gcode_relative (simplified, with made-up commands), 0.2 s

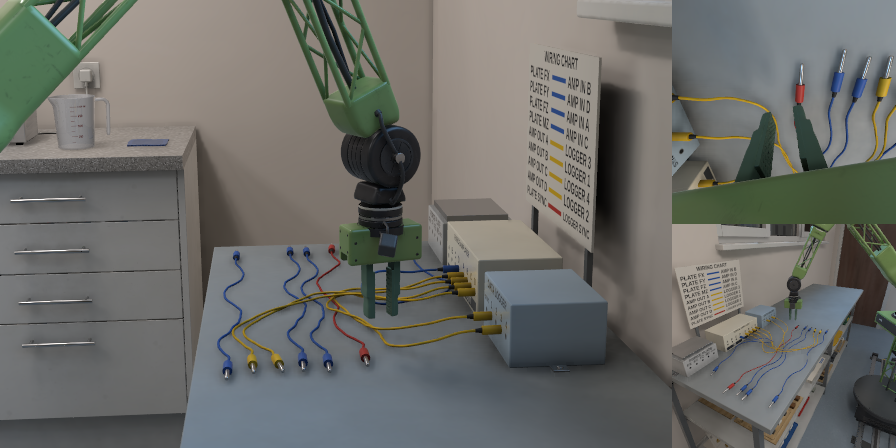R 762 -126 61, 0 0 -100, -95 31 0, 24. Base. Camera -197 -1272 538, 59 77 -22, 79 -61 -1

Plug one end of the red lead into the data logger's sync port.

G91 G1 X-17.7 Y4.5 Z-14.4 A0.0 B-0.3 C-10.1 S24.4
